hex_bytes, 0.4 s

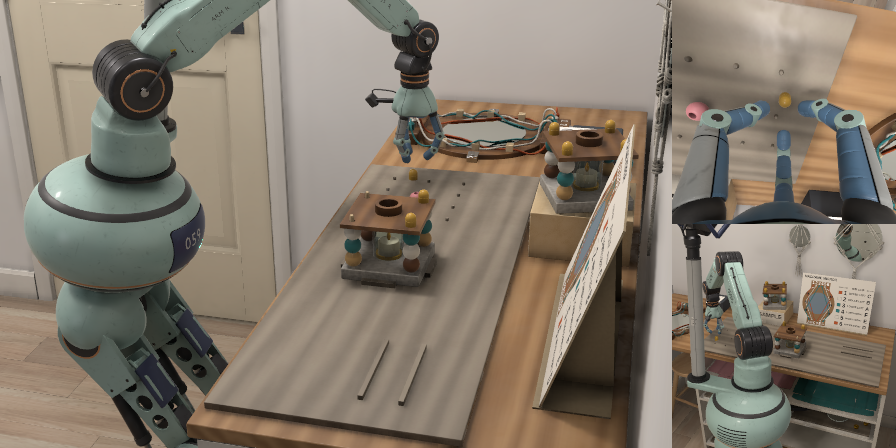R 142 787 2062, -1 100 -1, 62 1 78, 38, tips 0 -27 147, 23 13 147, -24 13 146. Base. Camera 1640, -1 42 91, 100 3 0

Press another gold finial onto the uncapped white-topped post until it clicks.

7FF80180F800800800BC4800800800800800800800800800800800800
